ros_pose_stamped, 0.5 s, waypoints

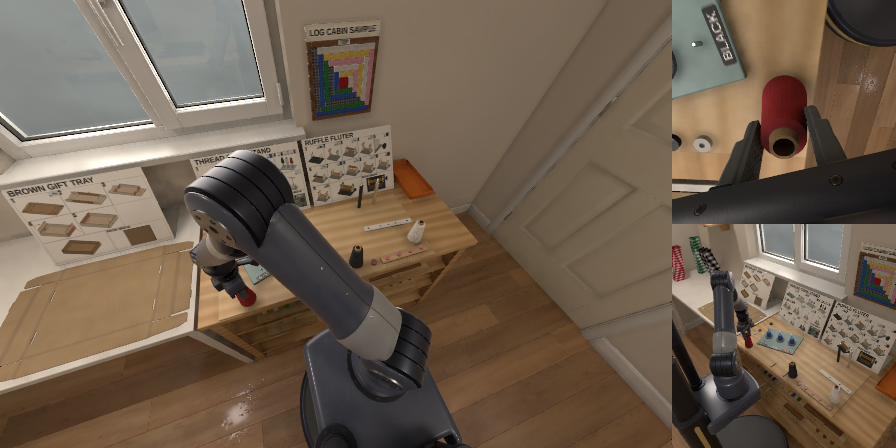R 375 331 848, 1 1 -100, -94 -35 -1, 40. Base. Camera 13 132 1533, 60 -19 -78, -31 -95 0
pose: {position: {x: 0.3751, y: 0.3314, z: 0.8477}, orientation: {x: -0.821, y: 0.571, z: 0.000, w: 0.005}}
gripper: {position: 0.0399}
base: {forward: 0.0000, left: 0.0000, turn_left: 0.000}

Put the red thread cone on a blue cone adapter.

pose: {position: {x: 0.3886, y: 0.3171, z: 0.9180}, orientation: {x: -0.821, y: 0.571, z: 0.000, w: 0.005}}
gripper: {position: 0.0314}
base: {forward: -0.0002, left: 0.0000, turn_left: 0.000}
